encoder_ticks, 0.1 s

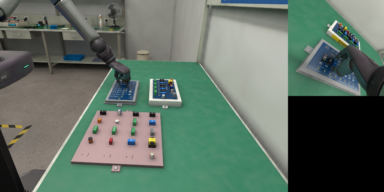R joints -68 60 -29 96 133 -9 -76, 489 345 22, 1 -1 -100, 100 -2 1, 8, tips 14 31 123, 16 64 125, 6 45 63, -10 43 56, -22 42 51. Torso joints 731. Base. Camera 646 -589 422, -4 89 -45, 100 6 2
1274,2731,1722,3138,3559,1940,1183,8,14,31,123,16,64,125,6,45,63,-10,43,56,-22,42,51,731,0,0,2048

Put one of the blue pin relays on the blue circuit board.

1275,2731,1725,3139,3558,1940,1182,0,16,43,120,17,52,121,6,44,64,-11,42,56,-21,41,52,730,0,0,2048
